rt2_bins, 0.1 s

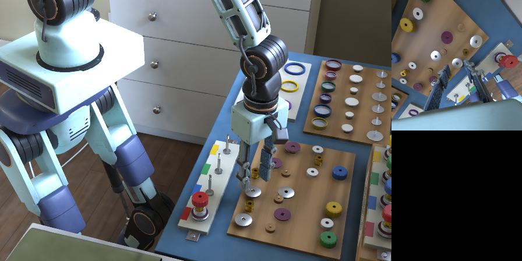R 496 61 62, 0 1 -100, -25 -97 -1, 43. Base. Camera 949 -699 873, -49 61 -62, 78 63 0

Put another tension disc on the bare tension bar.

0 128 128 127 128 128 128 175 128 128 128
